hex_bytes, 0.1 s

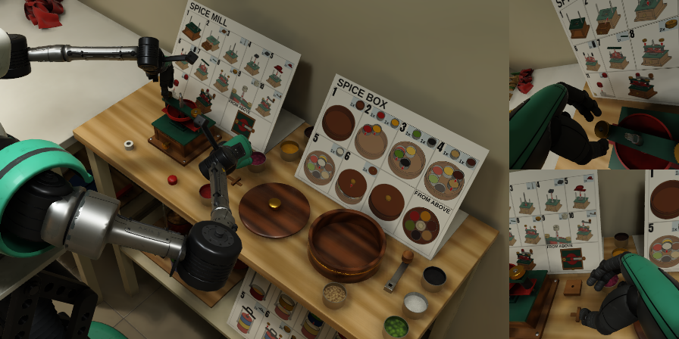R -78 1106 1123, -38 73 56, 82 -1 57, 34, tips 15 22 124, 24 71 126, 7 71 125, -10 40 66, -21 39 59. L -241 1073 1324, -1 100 0, 1 0 -100, 34, tips 15 -22 125, 24 -71 126, 6 -71 126, -10 -40 66, -21 -39 60. Base. Camera 1231, 0 72 69, 100 0 0

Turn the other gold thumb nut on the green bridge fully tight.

800800800800800800A5C8008008008008008008008008008008008008008008008077FD82E8007FF80EA5A800800800800800800800800800800800800800800800800800800
